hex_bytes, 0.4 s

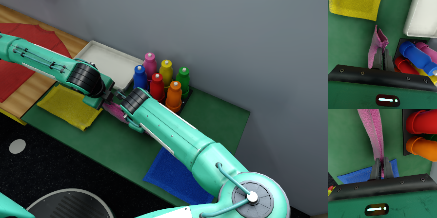R -28 722 380, 12 96 26, 45 -28 84, 7. L -179 719 465, 14 95 27, 45 -30 84, 5. Base. Camera 841, 3 86 51, 100 -4 0

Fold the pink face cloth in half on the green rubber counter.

7FF6C889B7687ED7F7F247FC6C789B76A807802FA1800800800
